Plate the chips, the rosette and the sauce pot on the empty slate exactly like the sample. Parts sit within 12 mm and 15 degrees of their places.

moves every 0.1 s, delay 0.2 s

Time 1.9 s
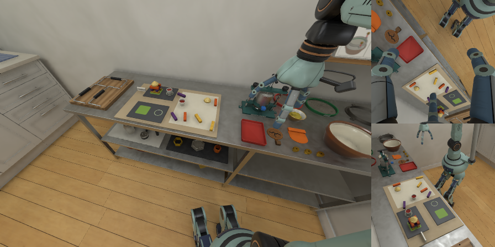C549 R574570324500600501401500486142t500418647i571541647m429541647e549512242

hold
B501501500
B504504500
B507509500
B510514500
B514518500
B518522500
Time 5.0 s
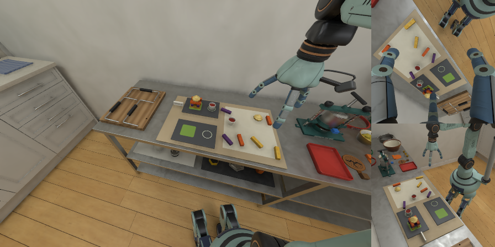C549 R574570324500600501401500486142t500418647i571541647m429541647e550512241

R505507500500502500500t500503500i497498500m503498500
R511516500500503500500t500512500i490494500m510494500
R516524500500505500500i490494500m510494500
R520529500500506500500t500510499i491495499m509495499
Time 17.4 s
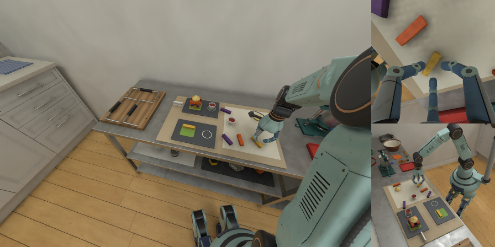C549 R598636340500600500592500540037t500473647i523513646m477513647e565524278

hold
R500501500t500496500i503502500m497502500
R500506499
R500511498
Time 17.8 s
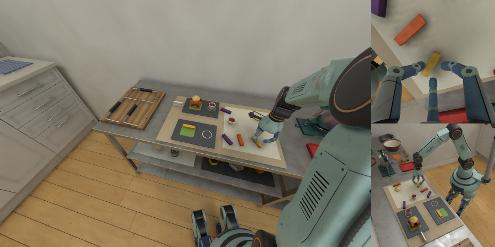C549 R598636340500600500592500540038t500473647i523514646m476514647e565524278

R500513498
R500511499
R500506500
hold
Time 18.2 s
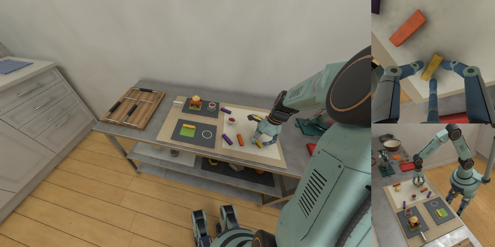C549 R599640339500600500592500540044t500470647i526515646m474515647e566525279

hold
R500500500
Rt500507500i496497500m505497500
Rt500513500i490494500m510494500
Rt500513500m510494500
Rt500506500i491495500m506496500
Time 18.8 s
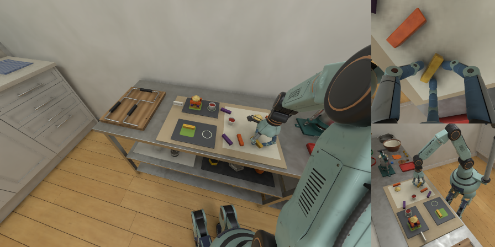C549 R599641339500600500592500540040t500473647i524514646m476514647e566525280

Rt500501499i501500500m505497500
Rt500505498i498498499m503497498
R500499500t500506498i498497498m504497498
R500491500t500507498i496497498
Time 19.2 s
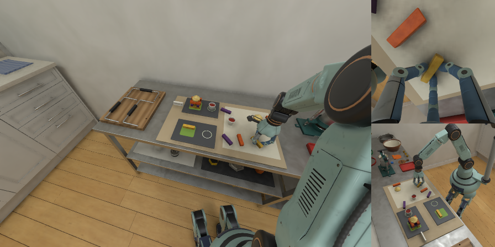C549 R599641339500600500592500540025t500480647i518511647m483510647e566525280

R497482501500499500500t500505498
R483476503500495500500m502496498
R468476506500491500500t500505498m503497498
R456485507500488500500
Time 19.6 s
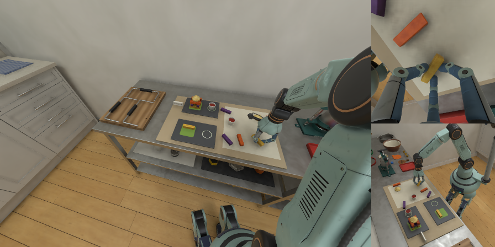C549 R595635340500600500590500543023t500481647i517511646m484511647e563523277

R450494508500486500500
R448498509500486500500
R447499509500486501500
R448499509500485501500
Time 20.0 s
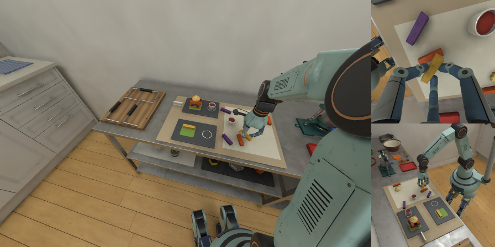C549 R577630343501600500582499558022t500481647i516511646m484511646e558521274

R448499509500485501500
R448499509500486501500
R447499509500485501500
R448499509500485500500
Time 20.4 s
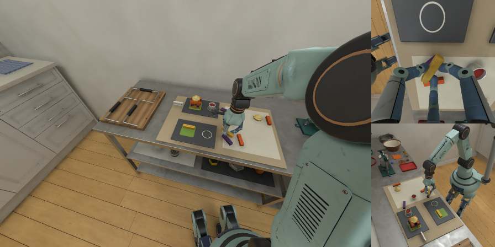C549 R554630347500600500567500574022t500481647i516511646m484511646e553521274

R448499508500486500500
R448500508500486501500
R448500509500485501500
R449500509500486501500
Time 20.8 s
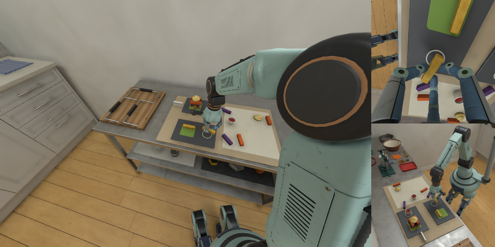C549 R531630351501600500549499587022t500481647i516511646m485511646e546523278

R452501508500487501500
R464504506500489501500
R479507504500493501500
R491505501
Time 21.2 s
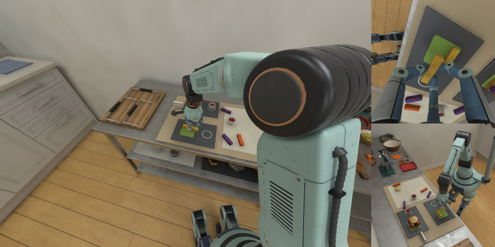C549 R510630355501600500529500596022t500481647i516511646m485511646e539528283

R497502500500499501500
hold
hold
hold
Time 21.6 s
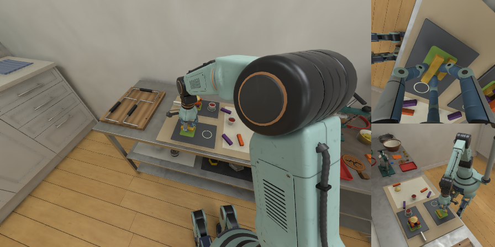C549 R506632356500600500525500597022t500481647i516511646m485511646e536530285

hold
R500509499
R500517499
R500519500
R500515500
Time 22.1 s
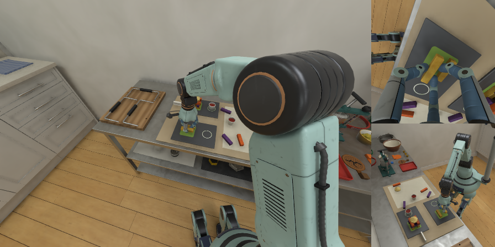C549 R506634355500600500525500597022t500481647i516511646m485511646e536530286

R500509499
hold
hold
Rt500503499i498498499
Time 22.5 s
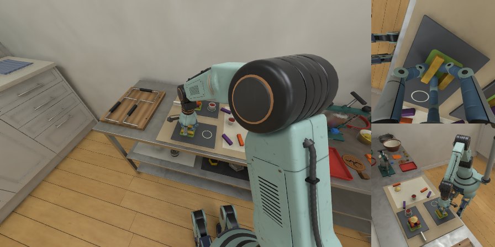C549 R506640355500600500525500597022t500481647i516511646m485511646e535532288

Rt500501500i499499500m501499500
Rt500499500i501501500m499501500
Rt500497500i503502500m497502500
Rt500495500i505502500m495502500
Rt500492499i507502500m492502500
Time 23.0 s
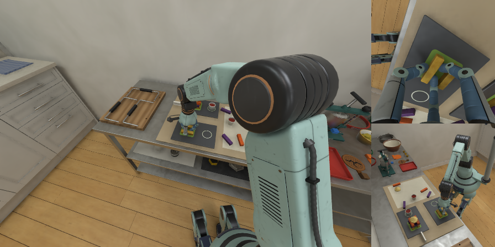C549 R506640355500600500525500597023t500480647i516512646m484512646e535532288

Rt500495499i504501500m495501500
hold
R500499500
R500491501
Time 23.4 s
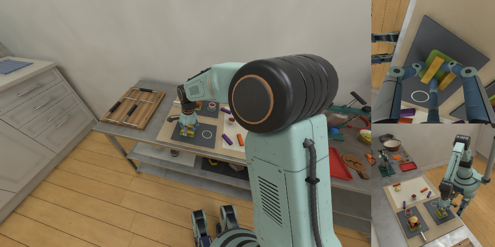C549 R506640355500600500525500597036t500473647i522514646m478514646e535532288

R503482502
R514477510500502500500i501499500
R526477519500504500500
R535487526500505500500
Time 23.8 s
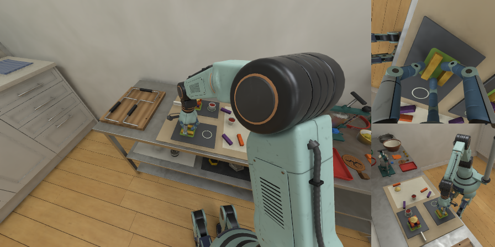C549 R506636355500600500525500597037t500473646i522514646m478514646e536531287

R541496530500506499500
R543501532500507499500
R542501531500507500500
R543501531500507500500
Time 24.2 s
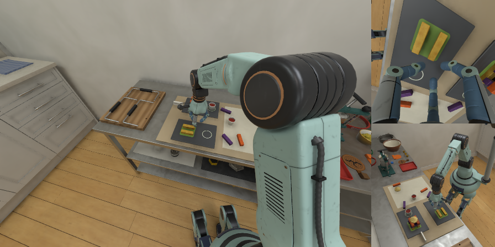C549 R521629366500600500532500595037t500473646i523513646m478514646e541532290

R542501531501506499500
R542502531501506499500
R542502530500507500500
R543501531500507500500
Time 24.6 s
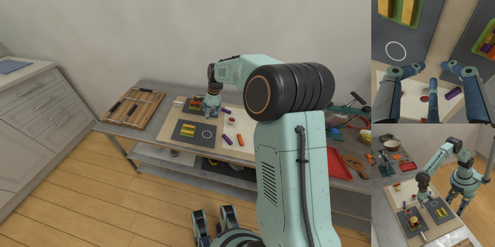C549 R540630380500600500542500591037t500473646i523513646m478514646e547540299

R543502531501507499500
R541505530501507499500
R537508528500506500500
R525513519500504500500
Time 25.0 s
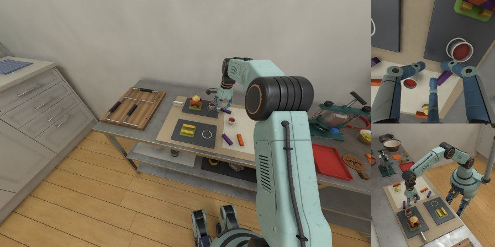C549 R561630395500600500552500585037t500473646i523513646m478514646e556555312

R512515509501503499500
R504509503
R501503501
hold
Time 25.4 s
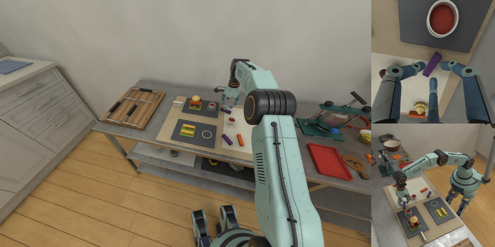C549 R570635402500600499557501582037t500473646i523513646m478514646e560565316

hold
R502506499t500497500i503502500m496501500
R504511499
R503513499
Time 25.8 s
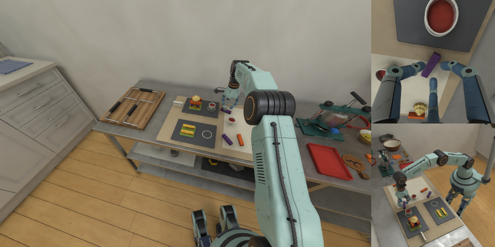C549 R570636402500600500557500582037t500473646i523513646m478514646e560565317

R501512500
R500507500
hold
hold
